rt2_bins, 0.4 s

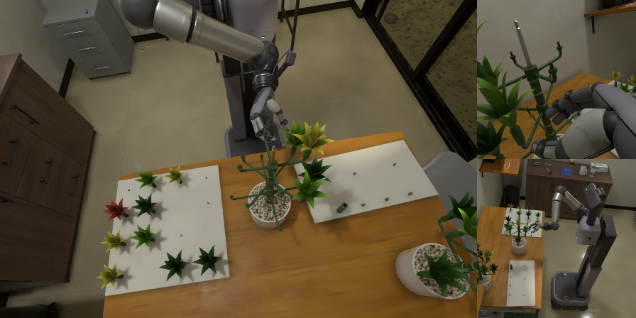R 505 -7 312, 74 45 -50, 52 -86 0, 29, tips 13 18 105, 19 60 106, 6 60 106, -8 34 56. Base. Camera 826 -106 807, -48 -1 -88, 13 99 -9

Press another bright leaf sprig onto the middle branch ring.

0 145 141 122 128 128 128 163 128 128 128 128 128 128 128 128 128 128 128 128 128 128 128
